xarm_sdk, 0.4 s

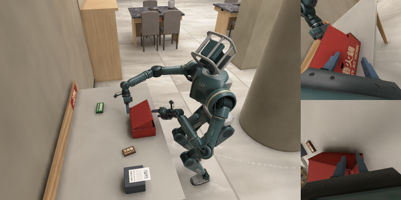R 620 -103 839, 1 49 -87, 0 -87 -49, 30. L 414 -10 862, 59 -66 -47, -64 -2 -77, 65. Base. Camera 658 1036 1810, -15 -78 -61, -98 19 -1
right.set_servo_cartesian([619.7, -103.0, 838.9, -150.9, -0.3, -0.2])
right.set_gripper_position(233)
left.set_servo_cartesian([413.8, -9.7, 861.6, -121.6, -25.7, -123.0])
left.set_gripper_position(506)
base.move(0.0, 0.0, 0.0)

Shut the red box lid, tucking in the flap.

right.set_servo_cartesian([621.8, -102.2, 860.9, -150.9, -0.3, -0.2])
right.set_gripper_position(1)
left.set_servo_cartesian([416.7, -10.2, 855.9, -123.3, -26.0, -121.8])
left.set_gripper_position(289)
